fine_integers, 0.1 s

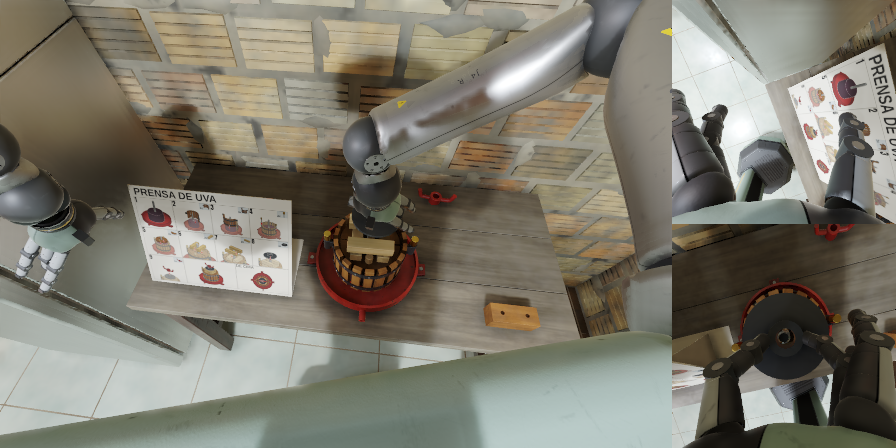R 517 -162 290, 39 -19 -90, -42 -91 1, 34, tips 0 -25 144, 23 77 145, 0 27 146, -23 84 143. L 504 437 332, 26 33 -91, 77 -64 0, 126, tips 0 76 145, 23 -102 129, 0 -74 146, -23 -101 130. Base. Camera 126 -10 871, 54 -8 -84, -15 -99 0
51713,-16225,29007,28991,-6418,6548,3382,0,-2472,14438,2303,7742,14538,0,2679,14616,-2303,8355,14336,50399,43734,33222,-26195,-12351,-5759,12610,0,7620,14495,2303,-10241,12914,0,-7390,14648,-2303,-10137,13034,0,0,0

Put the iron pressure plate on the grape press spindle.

51671,-16113,29226,28985,-6420,6556,1929,0,35,13389,2303,7735,14545,0,-1212,12812,-2303,8813,13989,50364,43870,33186,-26197,-12353,-5759,12610,0,7589,14510,2303,-10220,12943,0,-7449,14669,-2303,-10238,12923,-11,1,6
